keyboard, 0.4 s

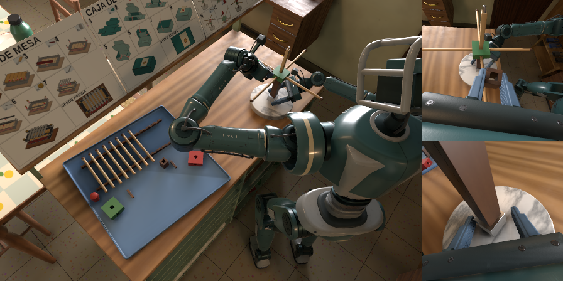R 327 1057 920, -85 52 -6, -7 0 100, 67. L 241 798 812, 64 66 39, 54 -2 -84, 25. Base. Camera 1916, 4 84 54, 100 -4 0

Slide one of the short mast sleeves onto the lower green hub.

L> d57 r55 w68 q10 j1 x25
